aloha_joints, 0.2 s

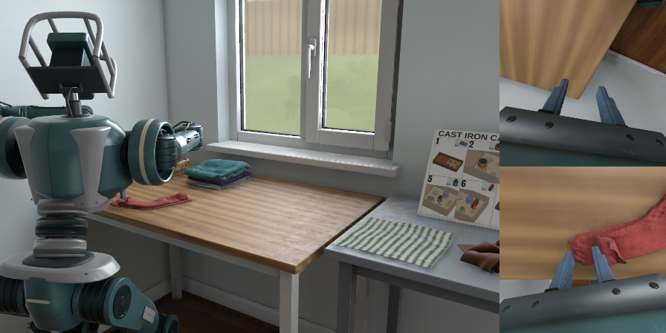R joints 88 1 -93 89 -92 87 99, 392 83 797, 0 0 -100, -19 -98 0, 30. L joints 108 50 -102 113 90 -98 -44, 431 254 885, 8 26 -96, -96 27 -1, 47. Torso joints 262. Base. Camera -1077 -688 1291, 95 18 -24, 18 -98 -1
[1.877, 0.878, -1.783, 1.979, 1.565, -1.708, -0.776, 0.43, 1.531, 0.020, -1.629, 1.550, -1.614, 1.512, 1.723, 0.27, 0.262, 0.000, 0.000, 0.000]

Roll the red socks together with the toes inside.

[1.877, 0.878, -1.783, 1.979, 1.565, -1.708, -0.776, 0.43, 1.514, 0.020, -1.644, 1.548, -1.631, 1.495, 1.723, 0.27, 0.262, 0.000, 0.000, 0.000]
